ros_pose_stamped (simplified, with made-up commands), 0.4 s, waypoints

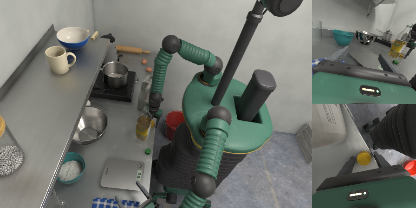R 362 -34 914, 0 0 -100, -96 27 0, 70. L 420 462 995, 71 -70 -7, -70 -71 1, 110. Base. Camera 363 878 2072, -1 -69 -73, -99 -11 12
right_pose: {position: {x: 0.3616, y: -0.0336, z: 0.9141}, orientation: {x: 0.603, y: -0.798, z: 0.001, w: 0.001}}
right_gripper: {position: 0.0700}
left_pose: {position: {x: 0.4203, y: 0.4619, z: 0.9952}, orientation: {x: 0.677, y: -0.276, z: 0.630, w: 0.262}}
left_gripper: {position: 0.1100}
base: {forward: 0.0000, left: 0.0000, turn_left: 0.000}

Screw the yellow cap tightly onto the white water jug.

right_pose: {position: {x: 0.3613, y: -0.0333, z: 0.9136}, orientation: {x: 0.603, y: -0.798, z: -0.002, w: 0.000}}
right_gripper: {position: 0.0147}
left_pose: {position: {x: 0.4204, y: 0.4617, z: 0.9952}, orientation: {x: 0.677, y: -0.277, z: 0.630, w: 0.262}}
base: {forward: -0.0001, left: 0.0000, turn_left: 0.000}
